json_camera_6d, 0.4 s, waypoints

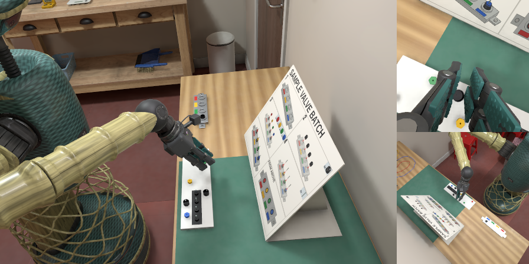R 18 83 986, 61 54 58, 18 62 -77, 16. Base. Camera 766, -10 -77 -64
{"arm": {"position": [0.018, 0.083, 0.986], "rotation": [0.775, -0.569, -0.274, 0.183, 0.617, -0.766], "gripper": 0.016}, "base": [0.000, 0.000, 0.000]}

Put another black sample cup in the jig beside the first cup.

{"arm": {"position": [0.018, -0.031, 1.105], "rotation": [0.766, -0.593, -0.249, 0.219, 0.604, -0.766], "gripper": 0.000}, "base": [0.000, 0.000, 0.000]}
